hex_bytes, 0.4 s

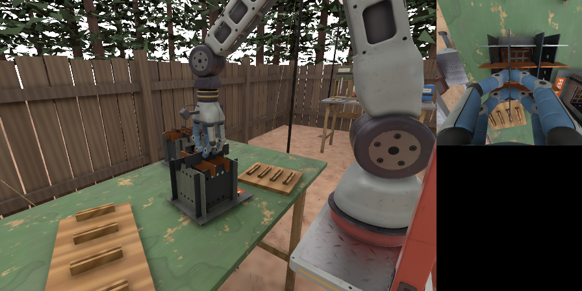R -32 225 615, -2 100 0, -68 -1 73, 0, tips 19 -5 146, 18 6 146, -18 6 146, -18 -6 145. Camera 414, -1 32 95, 100 2 0

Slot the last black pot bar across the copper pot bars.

7FC7FF8E7800800800FFF800800800800800800800800800800800800
